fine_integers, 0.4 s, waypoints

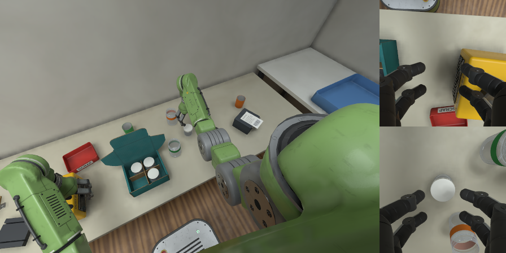R 602 -303 135, 0 0 -100, 1 100 0, 49, tips 18 -32 147, 18 32 147, -18 33 147, -18 -32 147. L 432 260 191, 0 0 -100, 0 100 0, 49, tips 19 32 147, 18 -33 147, -18 -33 147, -18 33 147. Base. Camera 96 -36 852, 52 -28 -81, -48 -88 0
60165,-30254,13540,-126,-31371,45,4876,1819,-3238,14669,1842,3239,14664,-1842,3259,14659,-1842,-3233,14667,43199,25963,19112,31,31407,50,4883,1859,3230,14708,1842,-3253,14674,-1842,-3250,14685,-1842,3305,14680,0,0,0

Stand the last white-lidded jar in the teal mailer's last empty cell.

60294,-30257,6154,-134,-31428,89,5594,1819,-3638,14669,1842,3639,14664,-1842,3659,14659,-1842,-3633,14667,43215,25970,19098,30,31411,46,4880,1859,3222,14710,1842,-3253,14677,-1842,-3303,14681,-1842,3332,14680,-1,-14,3
